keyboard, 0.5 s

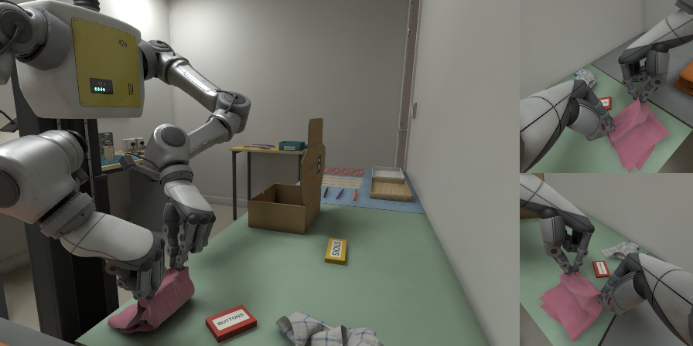R -175 265 418, 1 97 25, 100 0 -6, 0, tips 17 42 133, 18 57 134, 7 48 68, -11 46 60. L -144 260 504, -16 97 -21, -80 0 60, 0, tips 17 -40 134, 18 -55 136, 7 -49 67, -11 -47 60. Base. Camera 344, 0 19 98, 100 0 0

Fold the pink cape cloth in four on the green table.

R> a59 r53 w22 L> a59 r52 w23
